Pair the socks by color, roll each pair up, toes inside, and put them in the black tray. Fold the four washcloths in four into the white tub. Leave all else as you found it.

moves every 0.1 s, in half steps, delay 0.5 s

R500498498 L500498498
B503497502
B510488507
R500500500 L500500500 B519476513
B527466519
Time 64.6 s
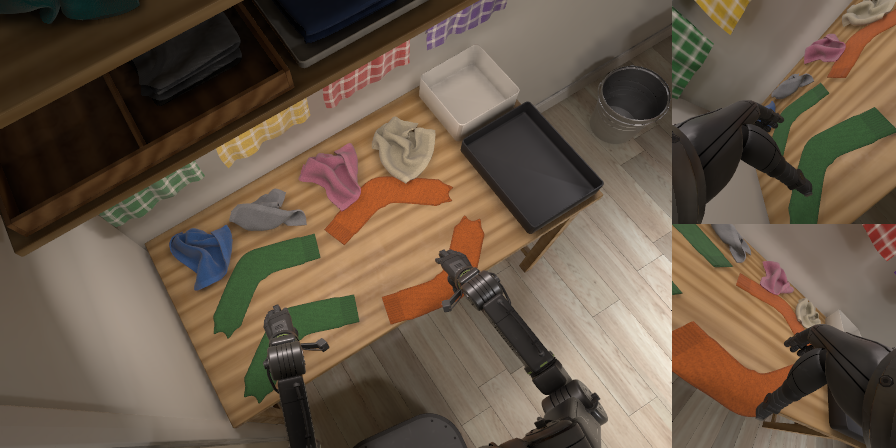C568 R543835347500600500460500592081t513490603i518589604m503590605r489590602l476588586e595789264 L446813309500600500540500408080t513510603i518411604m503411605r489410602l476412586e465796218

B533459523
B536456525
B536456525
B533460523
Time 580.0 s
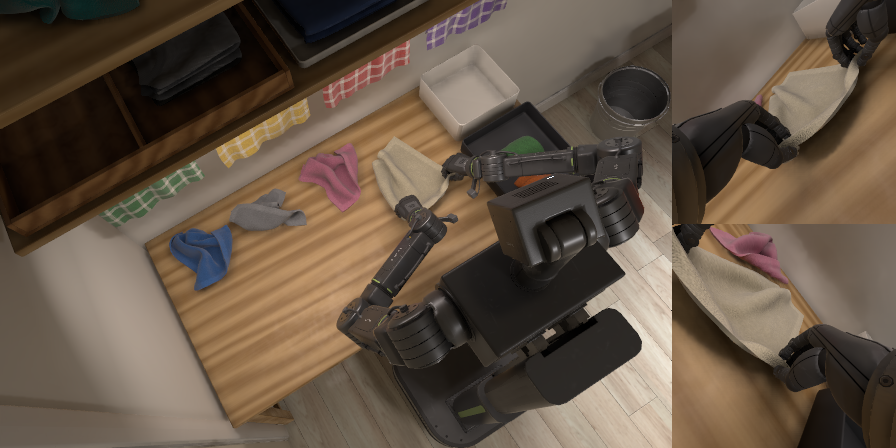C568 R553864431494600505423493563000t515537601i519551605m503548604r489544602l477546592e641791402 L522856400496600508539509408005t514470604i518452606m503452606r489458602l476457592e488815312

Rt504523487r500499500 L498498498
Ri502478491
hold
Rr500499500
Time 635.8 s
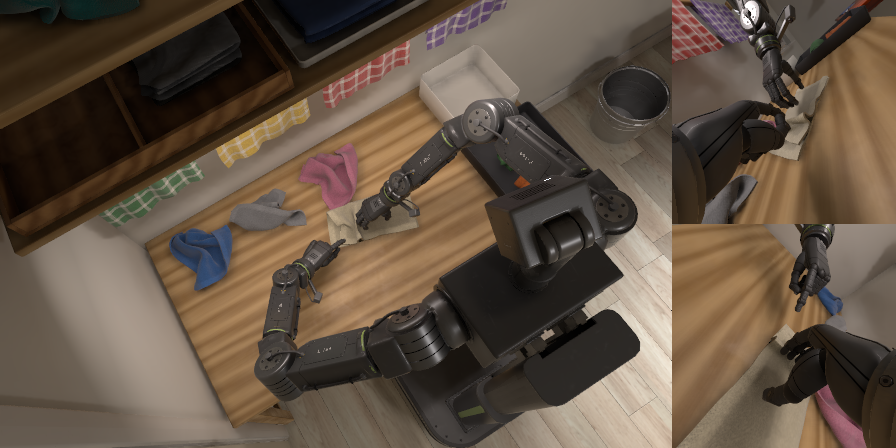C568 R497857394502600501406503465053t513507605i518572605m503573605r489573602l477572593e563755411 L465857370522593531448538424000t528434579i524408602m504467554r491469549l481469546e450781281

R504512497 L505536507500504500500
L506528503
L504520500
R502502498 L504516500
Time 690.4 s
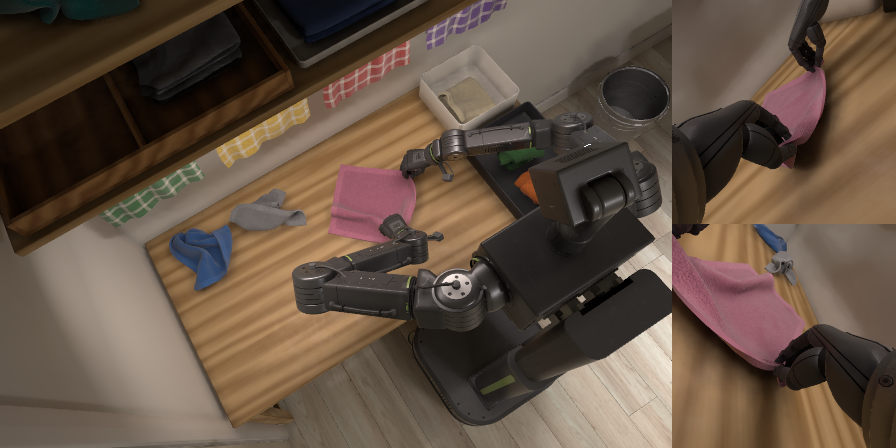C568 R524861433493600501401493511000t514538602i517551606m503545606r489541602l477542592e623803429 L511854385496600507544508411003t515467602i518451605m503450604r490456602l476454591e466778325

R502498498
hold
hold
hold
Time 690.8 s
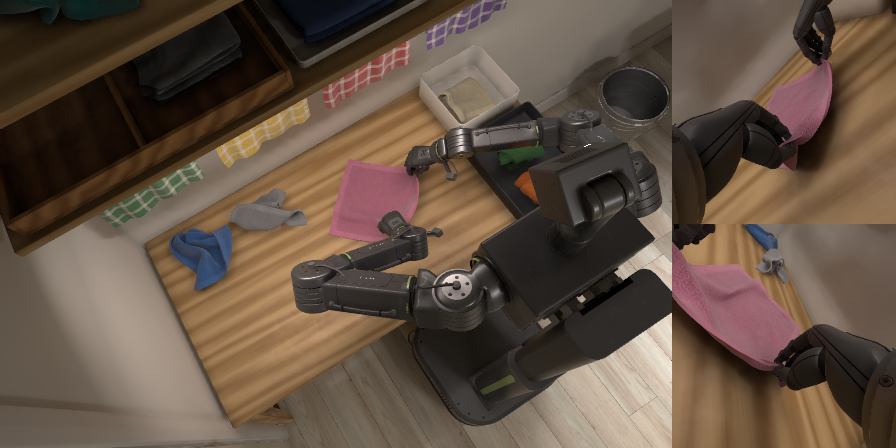C568 R527857433493600501402493517000t515537602i519550607m503545606r489540602l477541592e627803429 L511852386497600506546507411003t515467603i518451605m503451604r490456602l476454591e466777325

R510486497500504500500 L500488500
R521472495500510500500 L496474503
R531454490500518498500 L493458507498502500500
R538442487500522498500 L493446509e489460495
R542434485500524498500 L491438509498502498500e489452493
R542432485498526498500 L491436509498502498500
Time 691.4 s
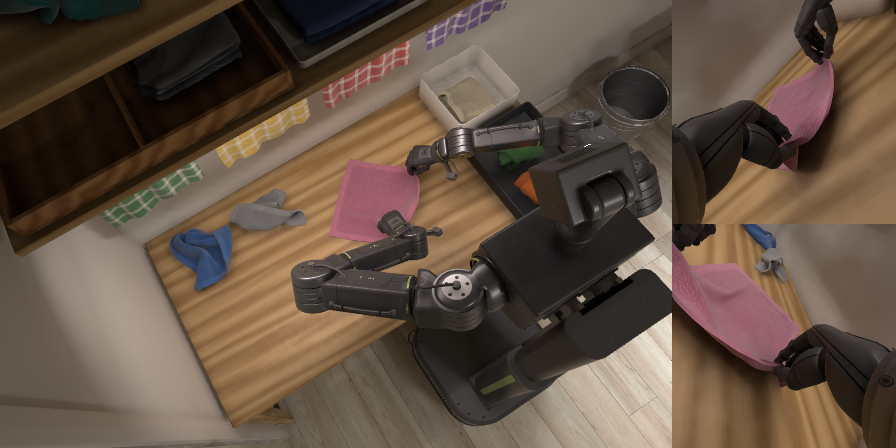C568 R527856433493600501402493518000t515537602i519550607m503545606r489539603l477541592e627803429 L511851386497600506546507412003t515467603i518451605m503451604r490456602l476455591e466777325

R540430485498526498500t503525486 L491434509498502500500i499508497
R536430484498526498500 L491434509498502500500
R532428484498526498500 L493434511498502500500
R530428484499526496500i497477490m501489494l500499500e502472518 L493434509498504500500
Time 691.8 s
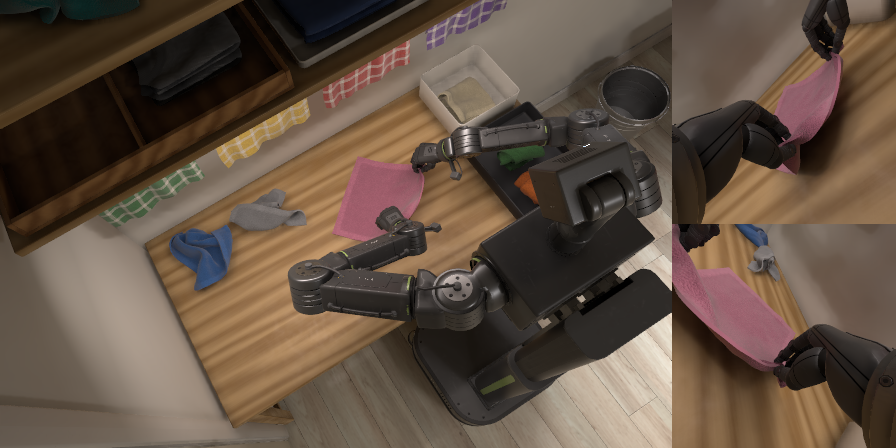C568 R531850431494600502404494526000t514537602i519550606m503545606r489539603l477541592e632802430 L509845387497600506546506411003t515467603i518451605m503451604r490456602l476455591e464773324

R528426483499524496500t503525485e496454530 L493434509498504500500
R524426483500524496500e491434541 L493434507498504500500
R523426481498522498500t503526485i496477490m503489495r500499500e485396555 L493434507498506498500
R521424480498522498500e480362560 L495432507496508498500
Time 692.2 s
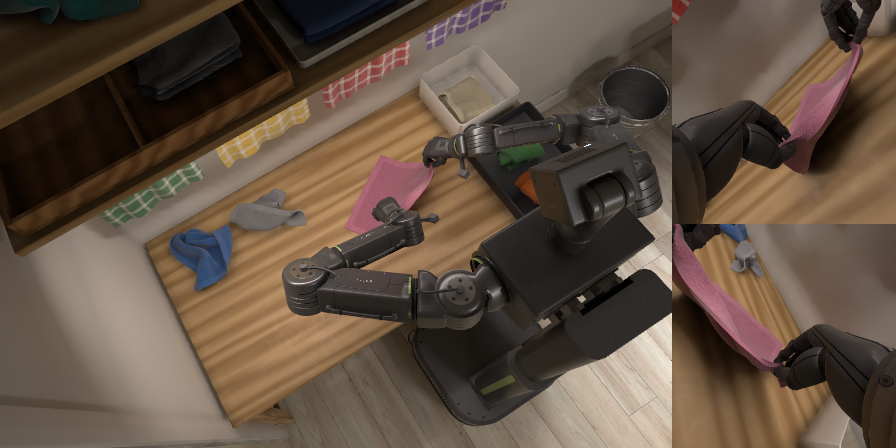C568 R538838429495600502409495541000t514537602i519550607m503545606r489539603l477541592e637801430 L507834389498600505545505411003t515467603i517451605m503451604r490456602l476455591e463765322

R520424482497520496500e475340553 L495430507496510500500
R520424484497520496500e477336539 L495430505496510500500
R520428486497520496500i496476489m500488493e479350524 L495434505498508500500
R518432486499518496500 L498442504498508500500
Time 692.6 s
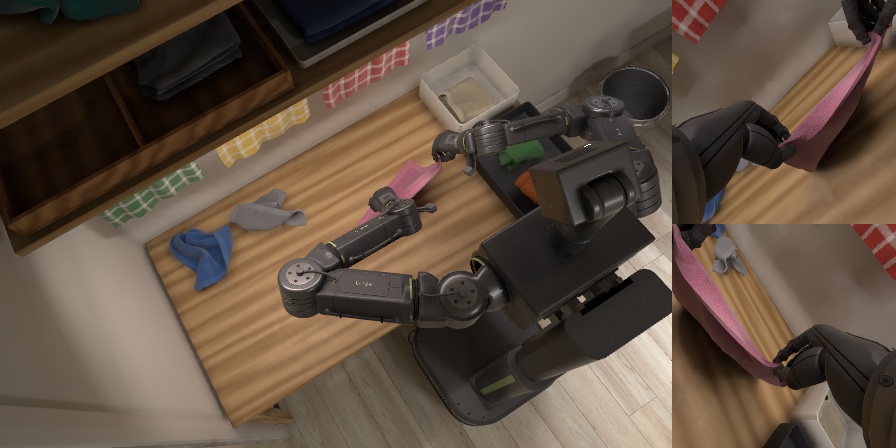C568 R543825426497600502416496554000t514537602i520550607m501544605r489539603l477540592e637794434 L506823391498600503543504410003t515467603i517451605m503451604r490456602l476455591e462758319

R514444488499514496500e486398502 L498452504498506500500
R509458491498510498500e486426496 L500464502498506500500
R505476495e494452497 L500478502t499491497
R502488496
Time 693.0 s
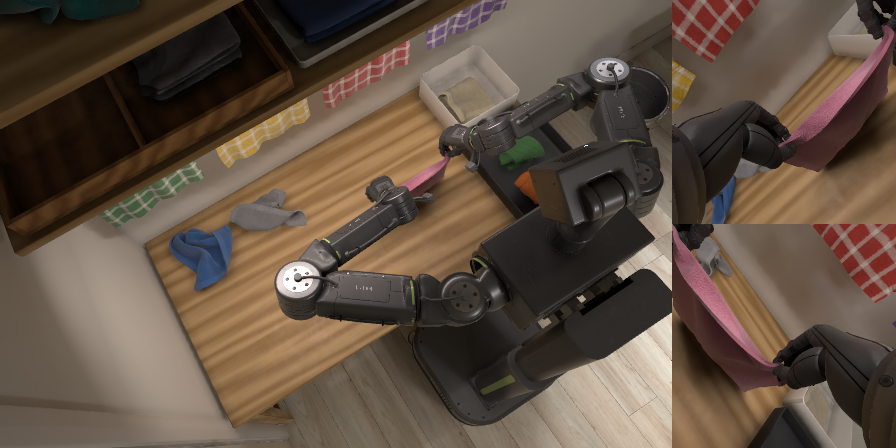C568 R547812423498600501423498564000t515537603i520549607m505545606r489538603l477540592e633769444 L505811392499600501538501408003t515467603i517451605m503451604r490456602l476455591e462752316

R502496498500502500500
L502498498i500509497
Rt502527484
hold
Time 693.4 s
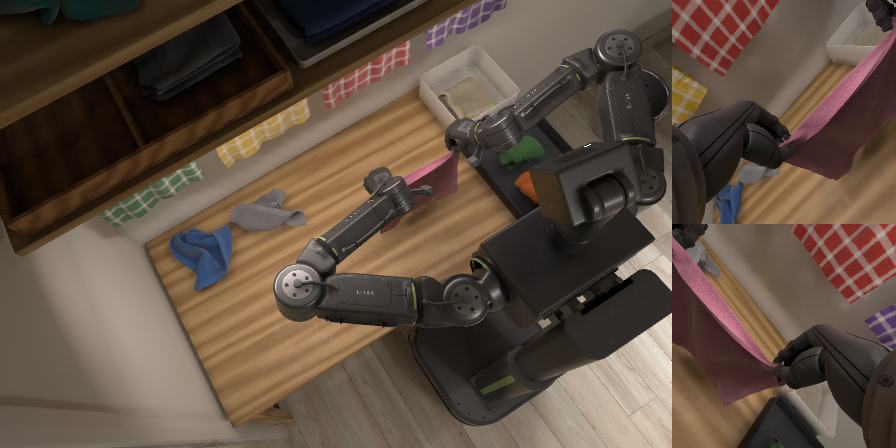C568 R549802421500600500430499571000t515537603i520549607m505545606r489538603l477540592e630751445 L504802393500600500534500406003t515467603i517451605m503451604r490456602l476455591e462747314

Lm501503499r500501500
hold
hold
Lm500503499
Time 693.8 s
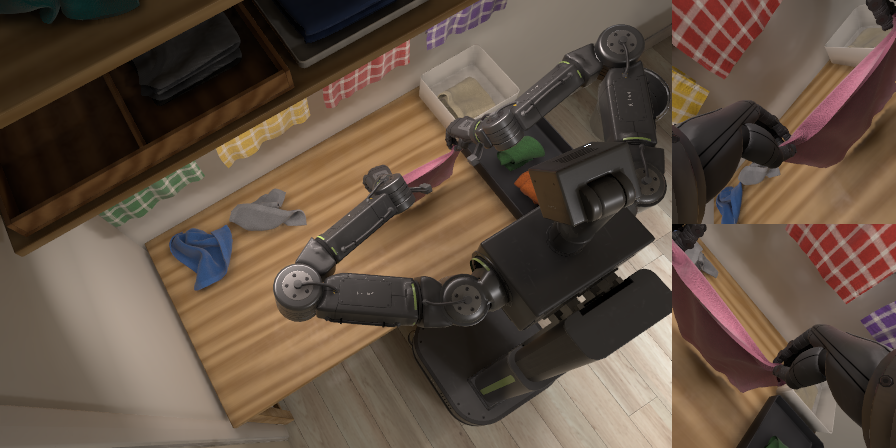C568 R549801421500600500431500572000t515537603i520549607m505545606r489538603l477540592e630748444 L504801393500600500533500406003t515466603i517451605m503451604r490456602l476455591e462747314

hold
hold
Lt499490496
hold
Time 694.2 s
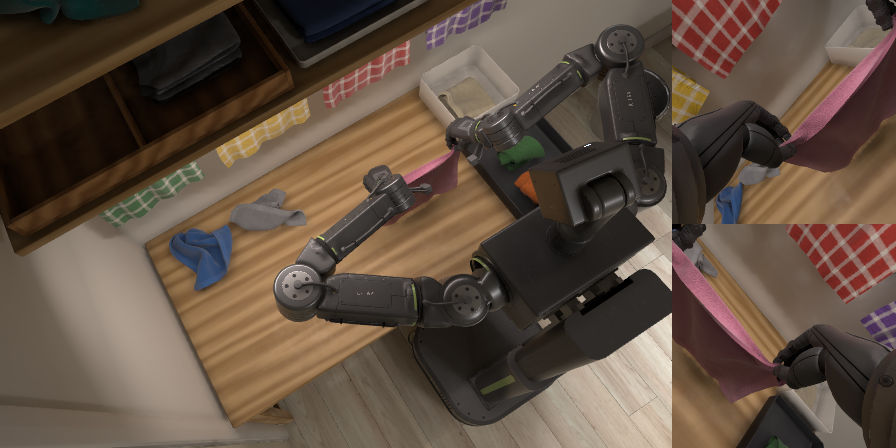C568 R549801421500600500431500572000t515537603i520549607m505545606r489538603l477540592e630748444 L504801393500600500534500406003t515467603i517451605m504451604r490457602l476455591e462747314

hold
hold
hold
hold
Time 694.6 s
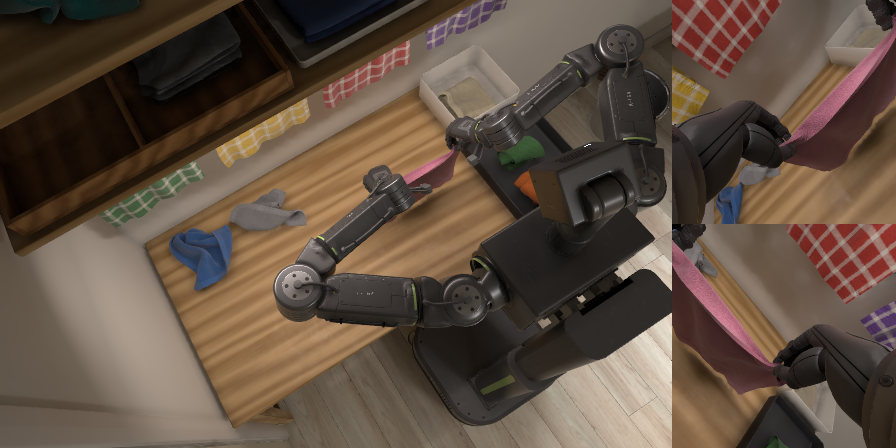C568 R549801421500600500431500572000t515537603i520549607m505545606r489538603l477540592e630748444 L504801393500600500534500406003t515467603i517451605m504451605r490457602l476455591e462747314

hold
hold
hold
hold
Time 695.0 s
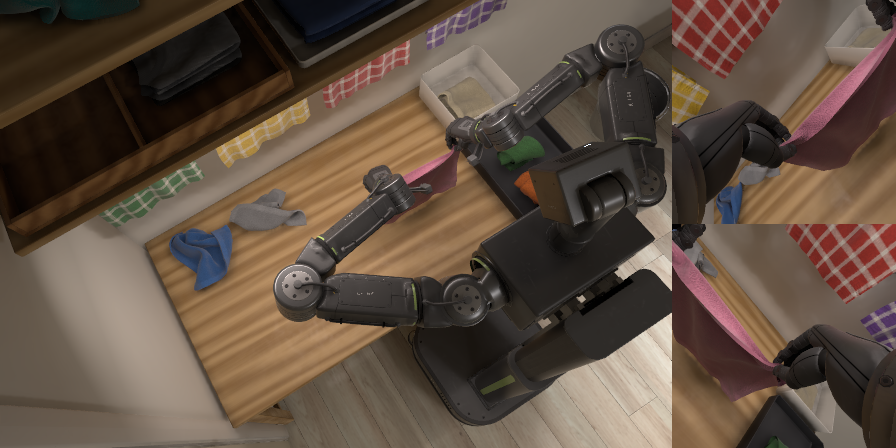C568 R549801421500600500431500572000t515537603i520549607m505545606r489538603l477540592e630748444 L504801393500600500534500406002t515467603i517451605m504451605r490457602l476455591e462747314

hold
hold
hold
hold
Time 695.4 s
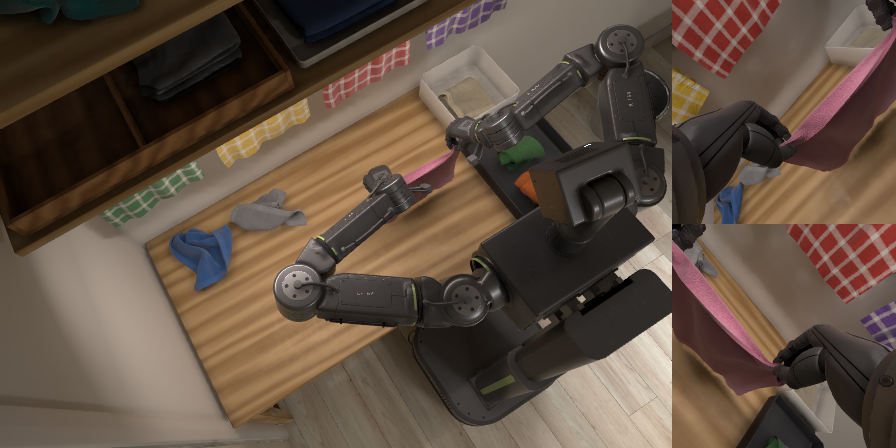C568 R549801421500600500431500572000t515537603i520549607m505545606r489538603l477540592e630748444 L504801393500600500534500406002t515467603i517451605m504451605r490457602l476455591e462747314

hold
hold
hold
hold
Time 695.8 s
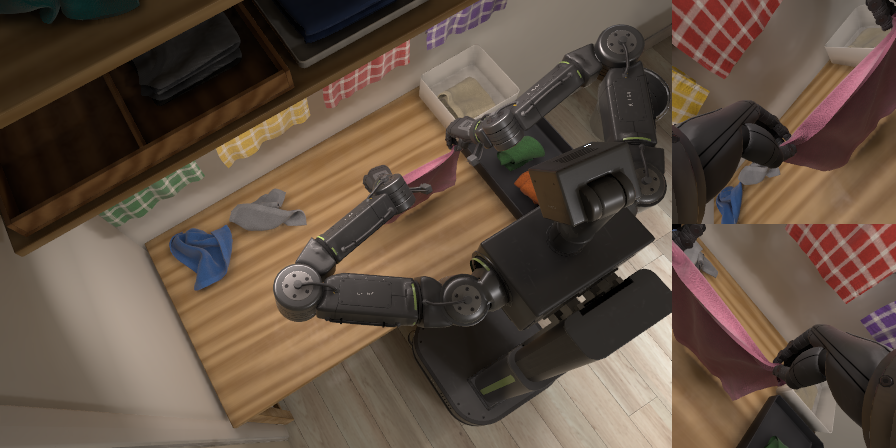C568 R549801421500600500431500572000t515537603i520549607m505545606r489538603l477540592e630748444 L504801393500600500534500406002t515467603i517451605m504451605r490457602l476455591e462747314

hold
hold
hold
hold
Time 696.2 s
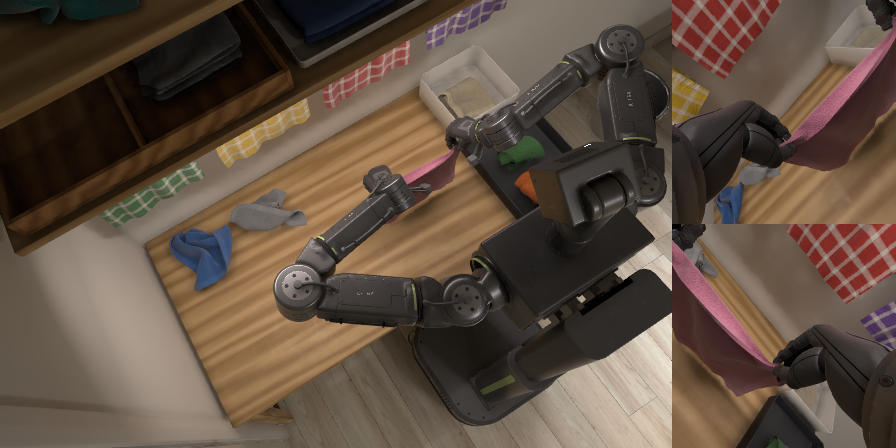C568 R549801421500600500431500572000t515537603i520549607m505545606r489538603l477540592e630748444 L504801393500600500534500406002t515467603i517451605m504451605r490457602l476455591e462747314

hold
hold
hold
hold
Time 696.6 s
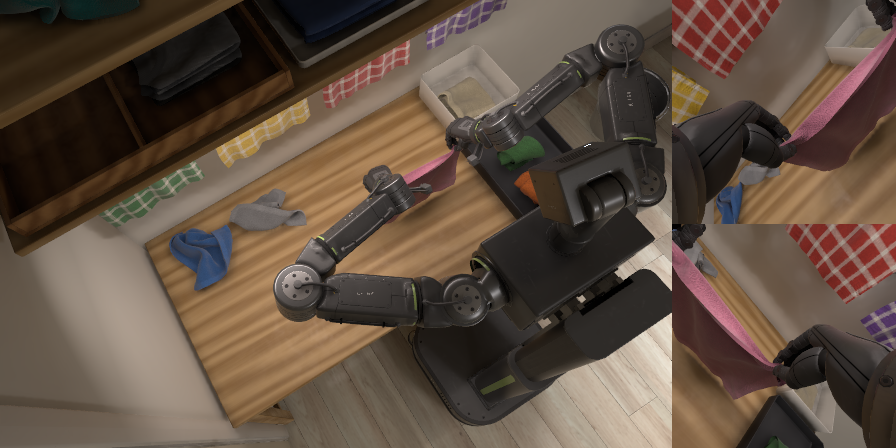C568 R549801421500600500431500572000t515537603i520549607m505545606r489538603l477540592e630748444 L504801393500600500534500406002t515467603i517451605m504451605r490457602l476455591e462747314

hold
hold
hold
hold
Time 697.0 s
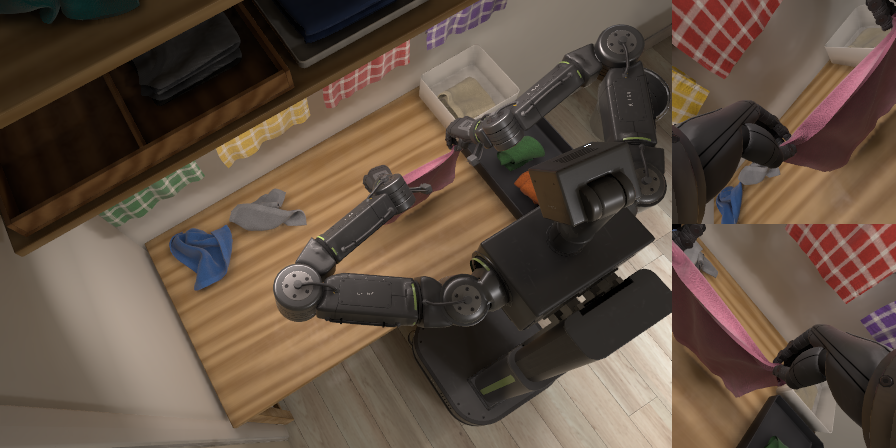C568 R549801421500600500431500572000t515537603i520549607m505545606r489538603l477540592e630748444 L504801393500600500534500406002t515467603i517451605m504451605r490457602l476455591e462747314

hold
hold
R502500498 L502500498502498500500
R504512499504506502500e496498501 L502512498506494501500
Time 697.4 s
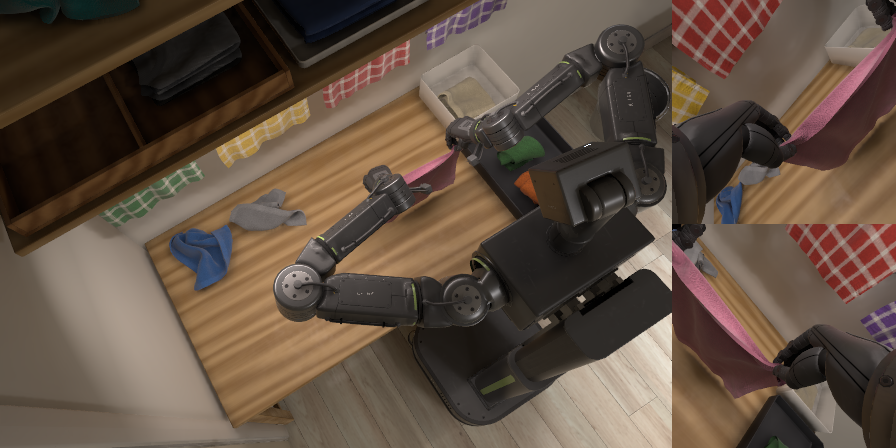C568 R549801421500600500431500572000t515537603i520549607m505545606r489538603l477540592e630748444 L504801393500600500534500406002t515467603i517451605m504451605r490457602l476455591e462747314

R504526499507510505500e486492500 L500526498510490503500
R500538504509512507500e478490499 L496540501510490503500
R492546513507510507500e476490499 L491546511510490503500
R484546528e482492500 L485546526
R479546540e484502500 L477546539
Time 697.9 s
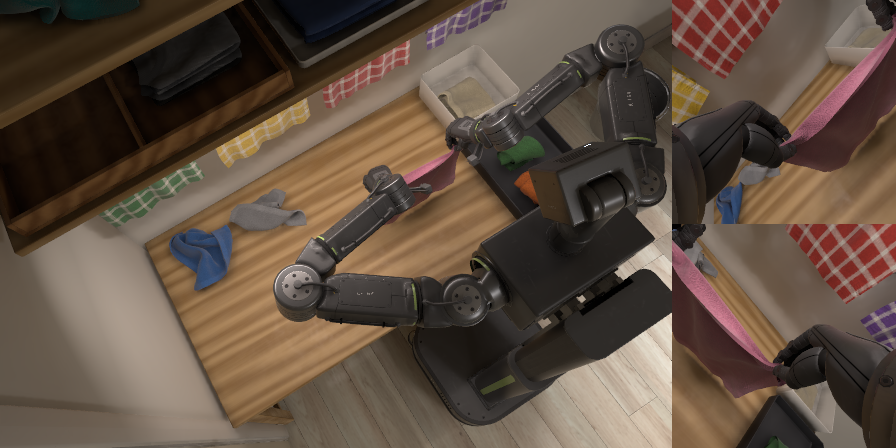C568 R549801421500600500431500572000t515537603i520549607m505545606r489538603l477540592e630748444 L504801393500600500534500406002t515467603i517451605m504451605r490457602l476455591e462747314

R476544545 L474544545
R476542545 L474542545e504510533
R476540545 L474540543
R476540545 L474540543
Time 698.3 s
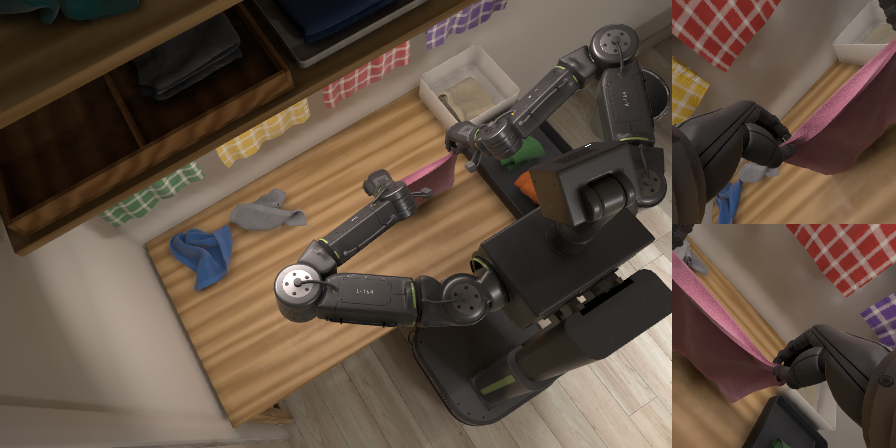C568 R549806422497600504435495576000t515537603i520550607m505545606r489538603l477540592e627747444 L503806394498600505538505408002t515466603i517451605m504451605r490457602l476455591e462750315

R476542543 L474540543
R474540545 L474540545
R474540545e478520499 L474538545
R474538545 L474538545
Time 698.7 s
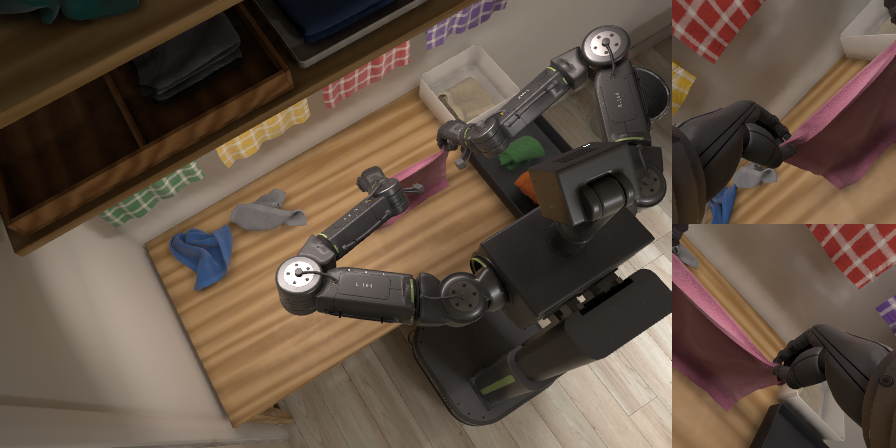C568 R544815430496600505436494577000t515537603i520550607m505545607r489538603l477540592e624748444 L498815402498600506540507409002t515466603i517451605m504451605r490457602l476455591e462754320

R474538545 L474538545
R474538547 L472538545
R474538547 L472536547
R474536547 L474534547e513512540
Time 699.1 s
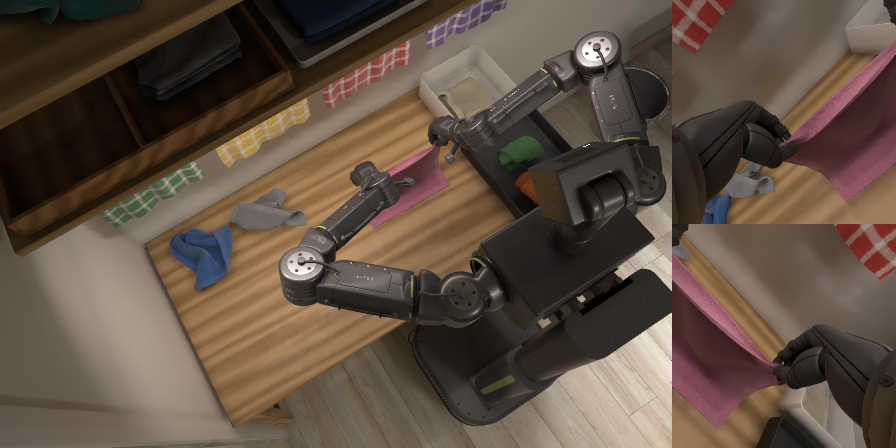C568 R539822438496600505436494577000t515537603i520550607m505545607r489538603l477540592e622753445 L494823409498600506540507409002t515466603i517451605m504451605r490457602l476455591e463756326

R474536545 L474534547
R474534547 L472534547
R474534547e469524492 L472534547
R472532547e465522492 L472534547
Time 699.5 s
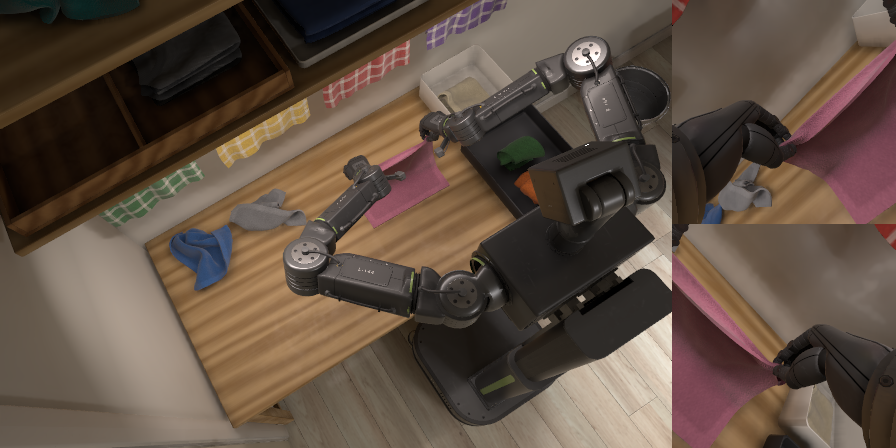C568 R534830446496600505436494577000t515537603i520550607m505545607r489538603l477540592e618756444 L488830417498600506540507409002t515466603i517451605m504451605r490457602l476455591e464760331

R474532545e463524491 L474532545
R477528541e469524490 L477528541
R482522532e475518491 L482520534
R487516523 L487514523
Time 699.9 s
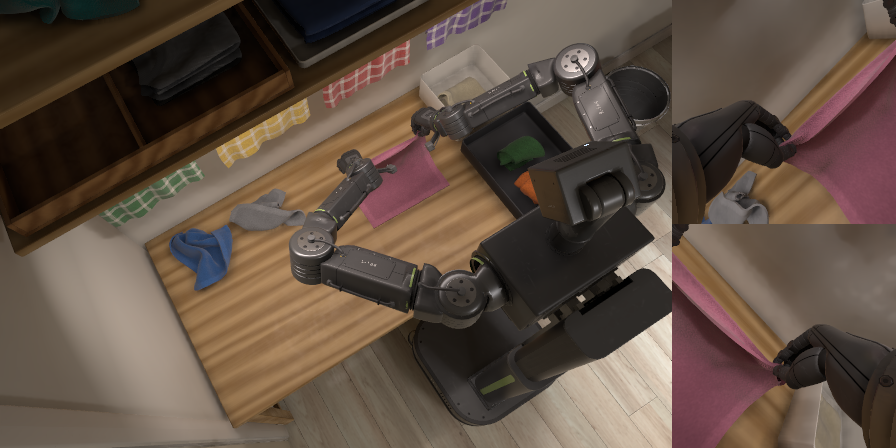C568 R529836454496600505436494577000t515537603i520550607m505545607r489538603l477540592e614761443 L483836426498600506540506409002t515466603i517451605m504451605r490457602l476455591e466762338

R495510511 L493508511
R497502506
hold
hold
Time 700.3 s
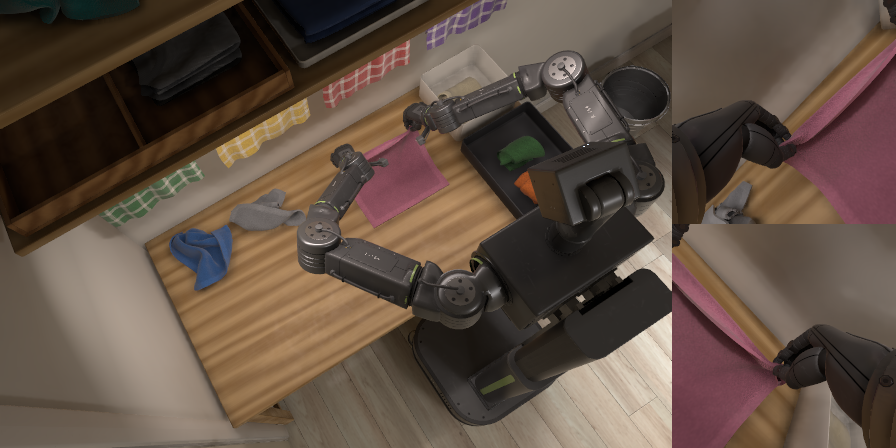C568 R524842462496600505436494577000t515537603i520550607m505545607r489538603l477540592e608764442 L478842434498600506540506409002t515466603i517451605m504451605r490457602l476455591e469766345

hold
hold
hold
R509502489500502500500 L507502489500498500500
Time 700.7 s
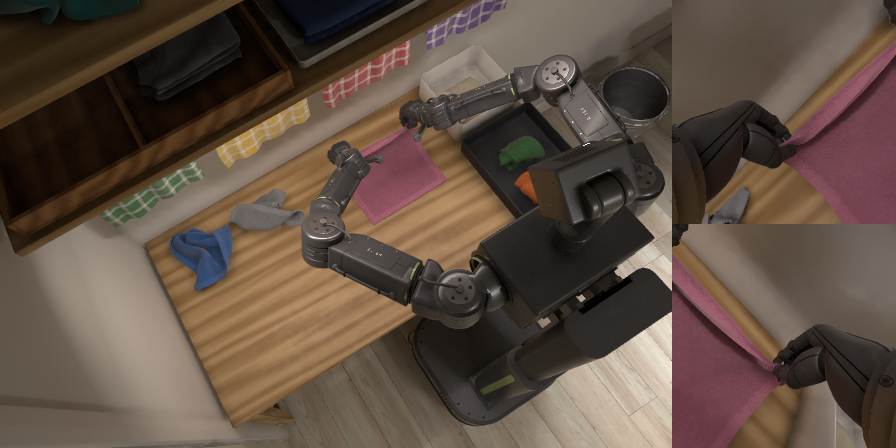C568 R522844465496600505436493577000t515537603i520550607m505545607r489538603l477540592e606766441 L476845437498600506540507409002t515466603i517451605m504451605r490457602l476455591e471767347

R517506478500506500500 L513506479500496500500
R525512465500508500500 L520512466500492502500
R529516457502510500500 L526516457500490500500
R532520454502508500500 L530520451502490500500
R530520451502506502500e514514502 L530522449502492500500e493516477
R530522449502504502500 L530522449502496502500
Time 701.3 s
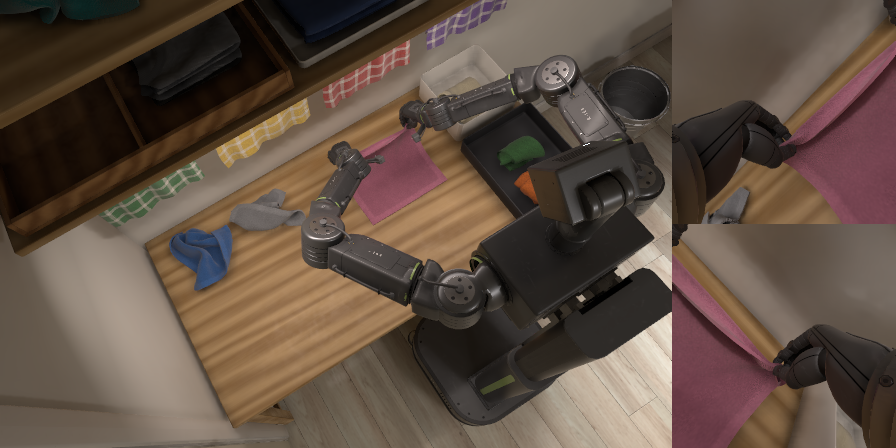C568 R522845465496600505436493577000t515537603i520550607m505545607r489538603l477540592e606766441 L477845437498600507541507409002t515466603i517451605m504451605r490457602l476455591e471767347

R530524449 L528524449502498502500
R532526450504502502500 L530524449504500502500
R532526452 L530526451
R532528452506500503500 L530528451506500503500
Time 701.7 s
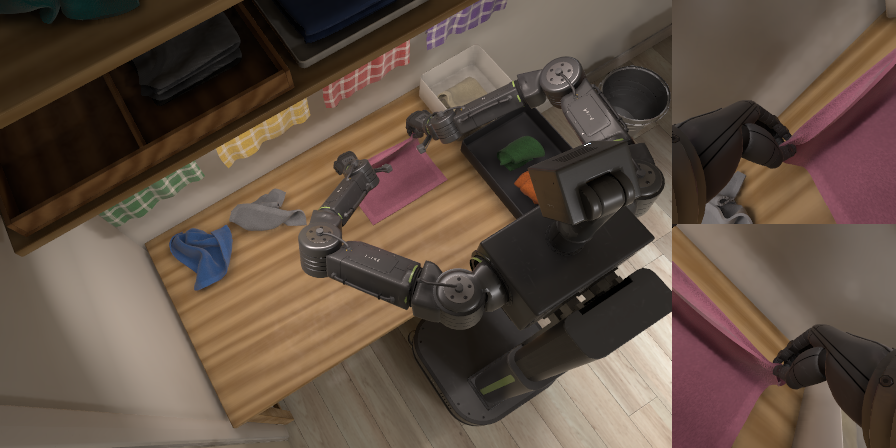C568 R527848458496600506440492580000t515537603i520550607m505545607r489538603l477540592e609769442 L481848430497600507546508411002t515466603i517451605m504451605r490457602l476455591e470770343

R530528451506500503500e511526495 L530528449506500503500
R530530451507500505500e509530493 L530530449508500503500
R530532453507500505500e507530493 L528532453508500503500l501501500
R525536459505500505500 L523534461507500505500
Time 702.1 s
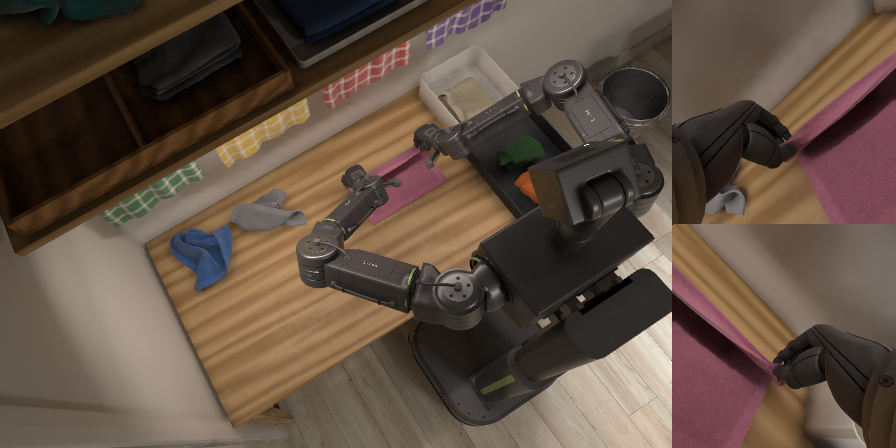C568 R532852449494600508442490581000t515537603i520550607m505545607r489538603l477540592e612772442 L486852421495600509547510412002t515466603i517451605m504451605r490457602l476455591e468773338

R520536468504500502500 L520534468e507528491
R515532478 L515532478e506518497
R512526485502500500500 L510526483502500500500e506514501
R507516491 L505516491
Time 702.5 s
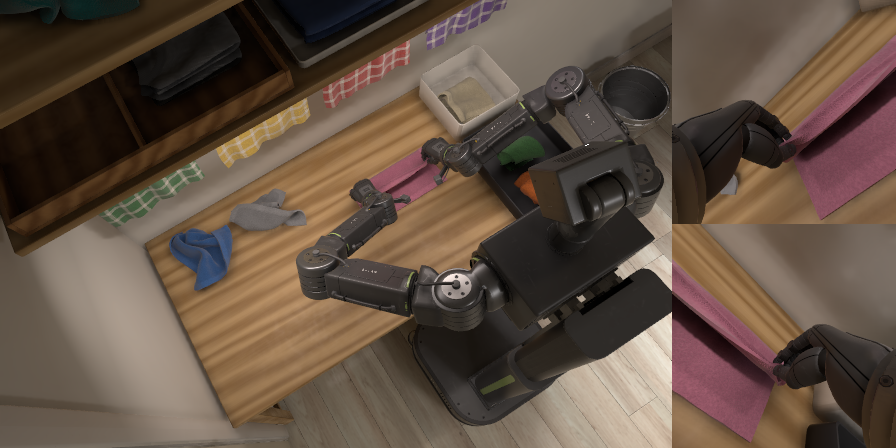C568 R537857442492599511442487580000t515538602i520550607m505545607r489538603l477540592e615777441 L491857414494599512547513412002t515466603i517451605m504451605r490457602l476455591e468778333

Lt499491497
hold
hold
R504498497t502526485 L502498496
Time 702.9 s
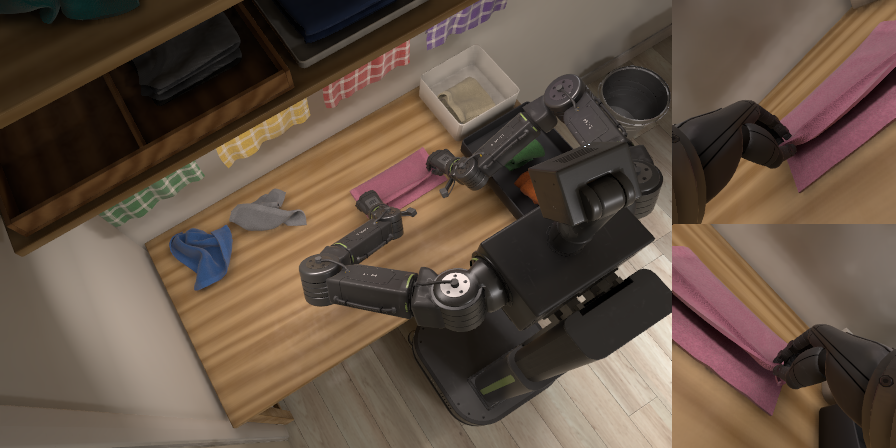C568 R541863436490599514442483580000t515538602i520550607m505545607r489538603l477540592e616782439 L495863408492599515546517413002t515466603i517451605m504451605r490457602l477456591e469783331

R507498493t501519490i497481492m499491495r500503500l500502500 L505498493t499495498i500507498m500502499r500498500l499497500
R507498491t499502499i498494497m499501498r500510500l499509500 L505498489t498504501i500499500m500496500r500493500l499492501
R507498491t498495502i498497498m499502499r500508500l500507500 L505498489t498507502i500498500m500497501r500491500l500493500
R509498491t498487502i498502498m500508499r500513501l499511500 L505498489t498513501i500491499m500492500r500488500l500491500
R509498491t498491502i498498498m500504499r500504500l500505500 L507498489t498507501i500496500m500498500r500496500l500495500
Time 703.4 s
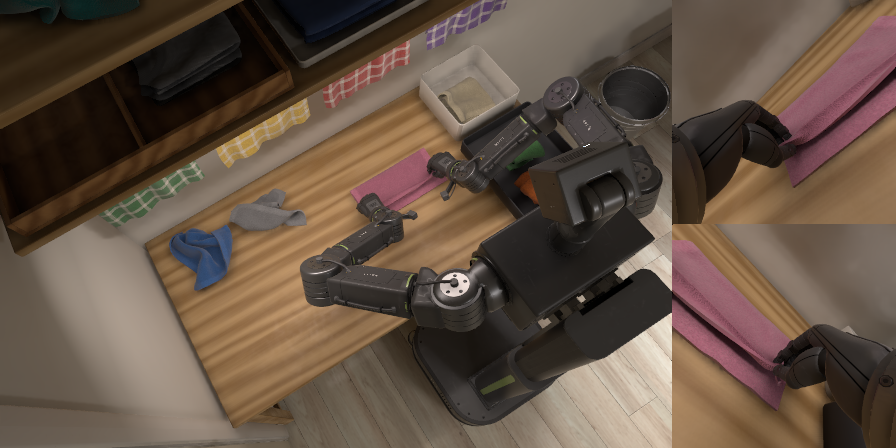C568 R541865435490599514442483580000t515538602i520550607m505545607r489538603l477540592e616784439 L495865407492598516546517413002t515466603i517451605m504451605r490457602l477456591e469784331

R507498489t498488500i499505498m501507499r501507499l500507500 L507498489t499507500i500493500m500495500r500493500l500492500
R507498489t499497500i500502500m500502500r501502499l501504500 L507496491t500502500i500498500m500498500r500497500l500496500
R507498489t500494500i500507501m500506501r500508500l500507500 L505496491t500506500i500494500m500493500r500492500l500492500
R507498491t500499500i500504501m500503501r500504500l500505500 L507498489t500501500i500499500m500498500r500498500l500498500
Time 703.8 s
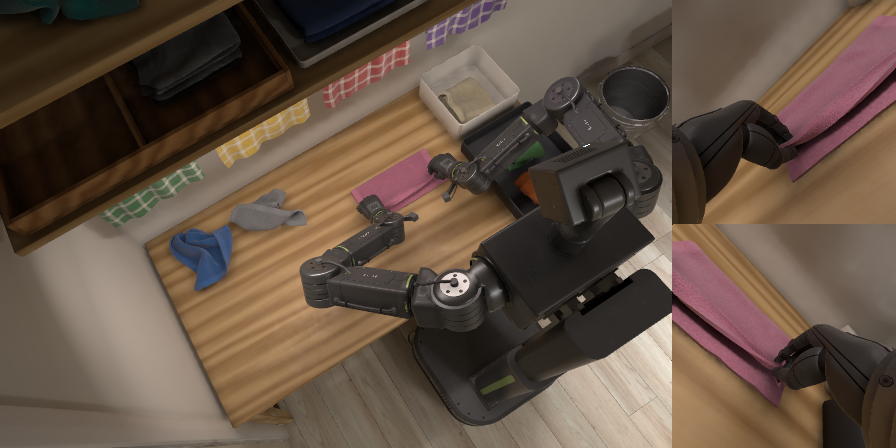C568 R542865434490599514442483580001t514536603i519551607m503547606r489545602l476546592e616784439 L495865406492598516546518413009t514470604i518449606m504448605r490451602l476449592e469784330

R507498491t500493500i500508500m500508500r500509500l500509500 L507498489t500506500i500494500m500494500r500494500l501494500
R507498491t500489500i500512500m500512500r500510500l500512500 L507498489t500510500i500490500m500490500r500490500l501490500
Rt500487500i500512500m500513500r500511500l501511500 Lt500510500
Rm500508500r500508500 Li500494500
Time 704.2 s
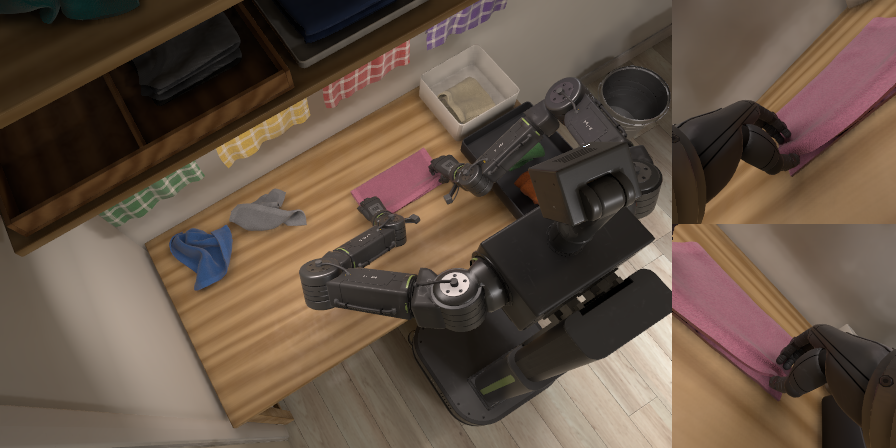C568 R543865432490599514442483580018t512523605i517554605m503554605r490553602l477555592e617784439 L497865404492598516546518413024t512479605i518442605m503442605r490442602l476441592e469785329

Rr500505500l500504500
R502498498t501500500i501500500m500500499r500501500l500501500 L500496498t500497500i500503500m500503500r500503500l500502500
R502490498500494500500t500496500i500505500m500504500r500505500l500504499 L500486498498502500500t501493500i500502500m500501500l500504500
R500480498498486498500t500496500l500504499e505474511 L497470496t500497500m500502500r500502500l500501500
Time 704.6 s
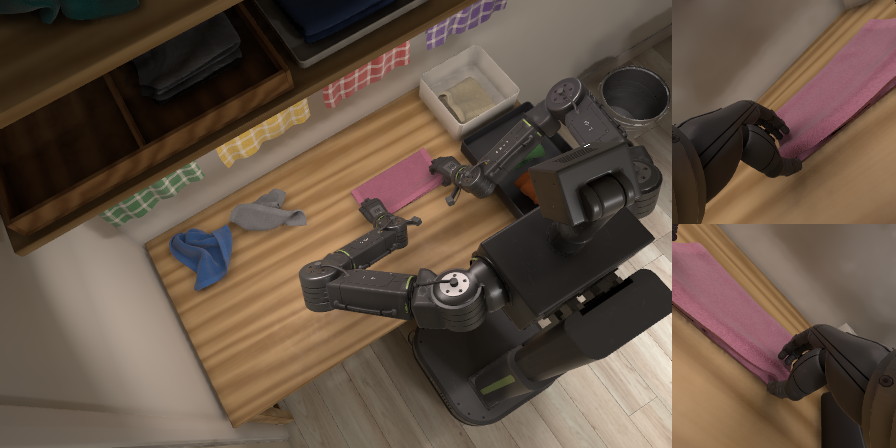C568 R544864431490599514442483580038t512514605i517565605m503565606r490565602l476567592e618785439 L497864402492598516546518413042t512488605i518433605m503433605r489432602l477430592e469785328

R498468500499476496500m500504500e508458515 L488454486498504500500t500497500i500502500m500502500r500501500l500501500
R496462500497468496500l500501500e512448518 L477446477496504500500t500501500
R492456499497464494500 L466448468496504498500
R488456499495462493500 L461454461496504498500
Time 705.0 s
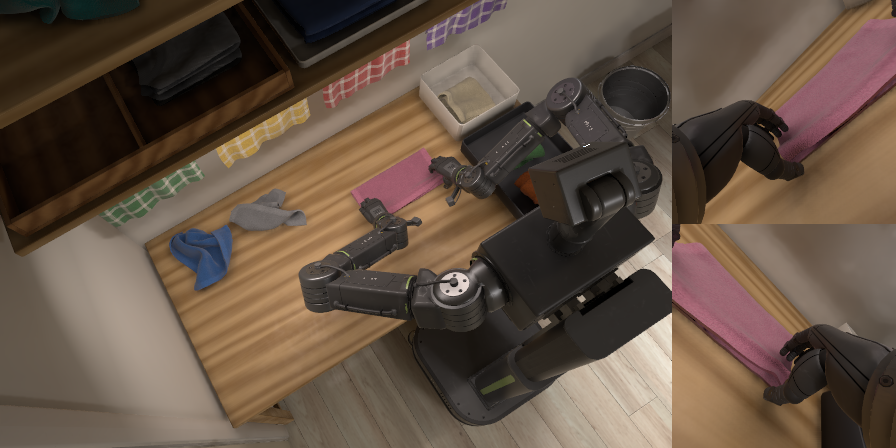C568 R544864431490599514442483580049t513508605i518570605m503570605r490571602l477573592e618785439 L497864402492598515546517413046t512490605i518431605m503431605r490431602l477429592e469785327

R482458500495462493500 L453460458496504498500
R478462501495462493500 L449466453496504498500e486456432
R472464501497464494500 L450474451496504498500e490458432
R466470500497464494500 L448478451496504500500
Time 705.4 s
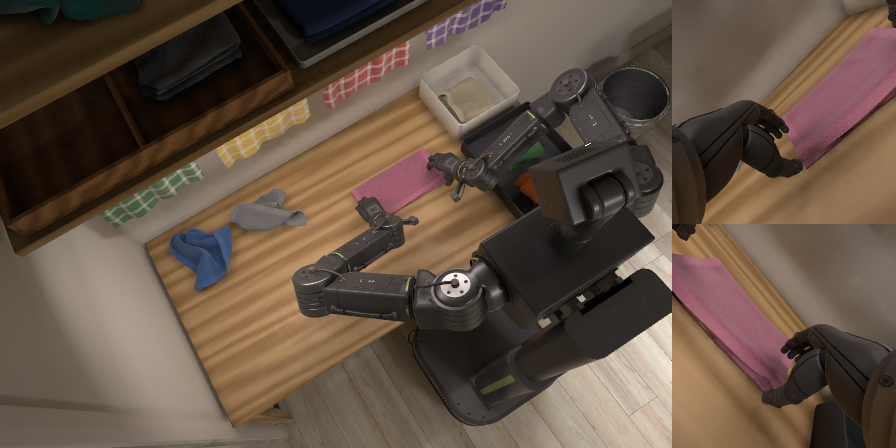C568 R544859431491599512430485570058t512504605i517575605m503575605r490575602l477577591e619779441 L495857400493599514544516412041t513487605i518433605m503433605r490432602l477431592e466780324

R462476499497462494500e474466501 L448482451496504500500
R460482501495462493500e466470498 L446482451496506500500
R458486501495462493500 L446486449496506498500
R458490501497464496500 L446488449496504498500
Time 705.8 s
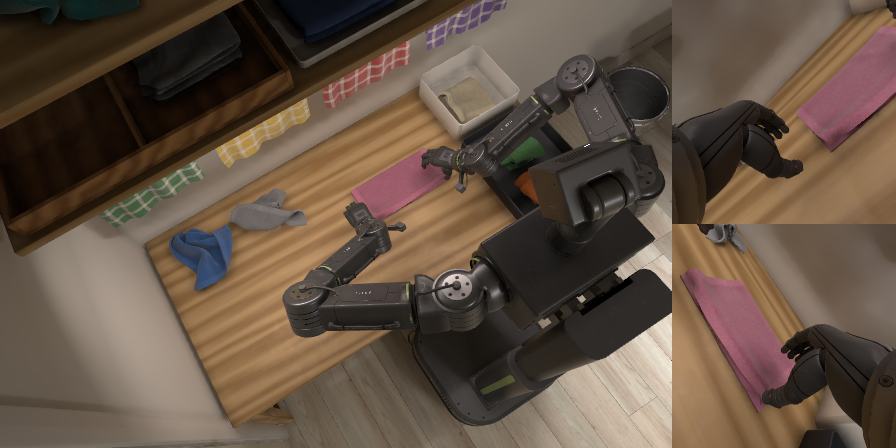C568 R541853431493599507417490555058t512504605i517575605m503575605r490575602l477577591e620770443 L488851393494599512543513411041t513488605i518434605m503433605r490432602l477431592e463772312

R460492501497466496500e451470492 L449490453496504498500
R462496501497470496500e453478490 L455492458
R470498500497474496500e455482488 L464492465496502500500e509492475
R478498499498480498500e461482489 L473494474498502500500e507492477
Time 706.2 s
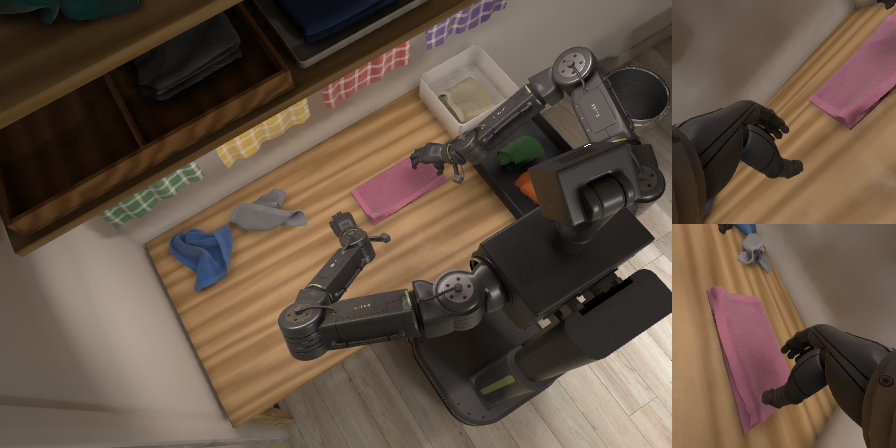C568 R534849431496600504406495535058t512504605i517575605m503575605r490575602l477577591e616762444 L478847384496599510540511409041t513488605i518434605m503433605r490432602l477431592e463766300

L486496484
R496498500
hold
hold
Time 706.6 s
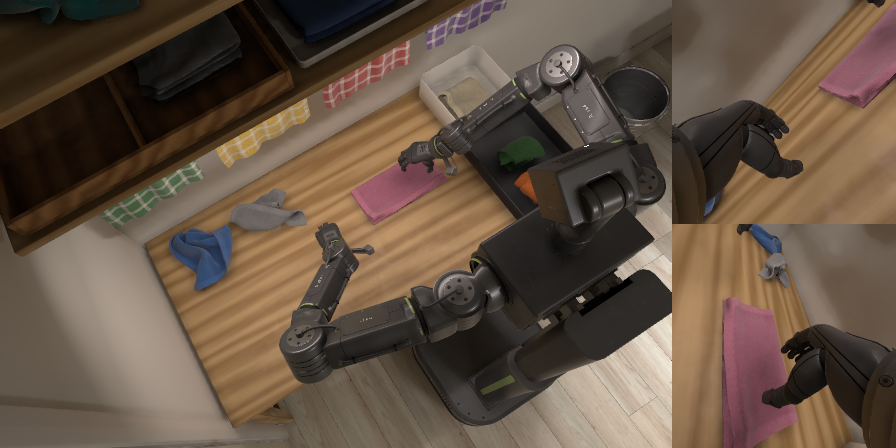C568 R526848431499600501401499513058t512504605i517575605m503575605r490575602l477577591e607757442 L468846375497600508538508408041t513488605i518434605m503433605r490432602l477431592e466763289

hold
hold
hold
hold
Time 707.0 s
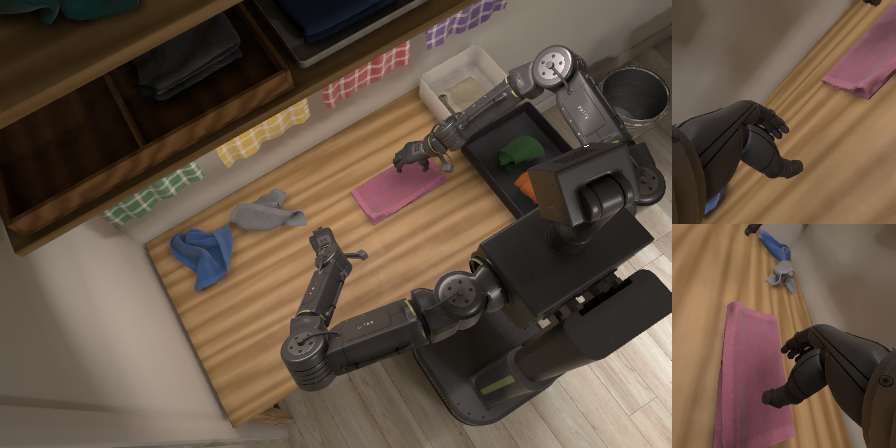C568 R524848431500600500400500506058t512504605i517575605m503575605r490575602l477577591e603755441 L465845372498600507537508407041t513488605i518434605m503433605r490432602l477431592e467762285

L504498500
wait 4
Re513518506
Re531546508
Re549568510 Le500502504
Re554580507
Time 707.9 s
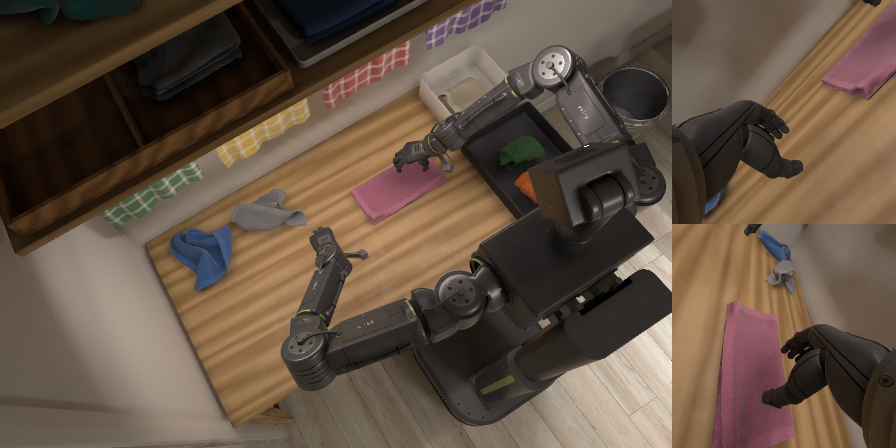C568 R524848431500600500400500506058t512504605i517575605m503575605r490575602l477577591e602755440 L466845373498600507537507407041t513488605i518434605m503433605r490432602l477431592e467762285

Re550590500
R502498498e549594492
Re542598483
Re539602475
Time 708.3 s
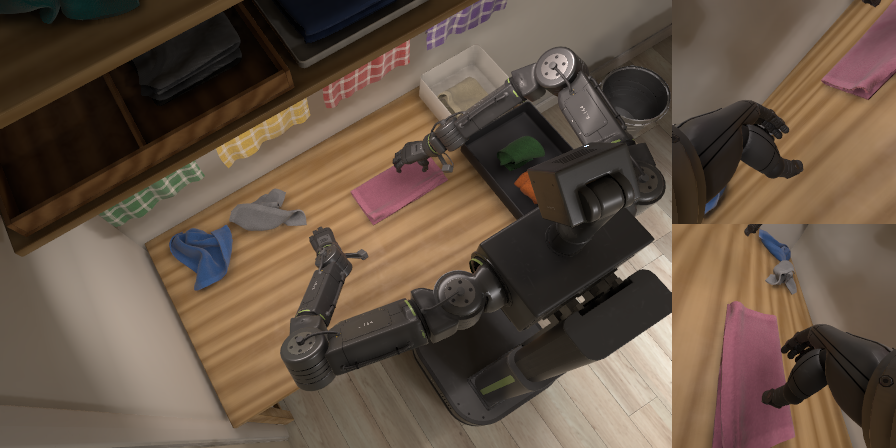C568 R523847430500600500400500506058t512504605i517575605m503575605r490575602l477577591e605758441 L465845373498600507537508407041t513488605i518434605m503433605r490432602l477431592e467762285

Re532600468
Re522574472
hold
R504498500
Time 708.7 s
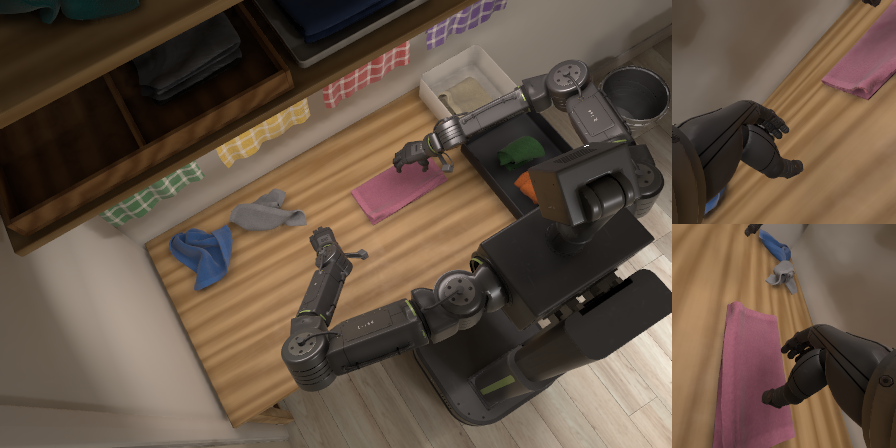C568 R523848430500600500400500506058t512504605i517575605m503575605r490575602l477577591e614772442 L466845373498600507537507407041t513488605i518434605m503433605r490432602l477431592e467762285

hold
hold
hold
R496504498500494500500t500499500i500501500m500501500r500501500l500501500
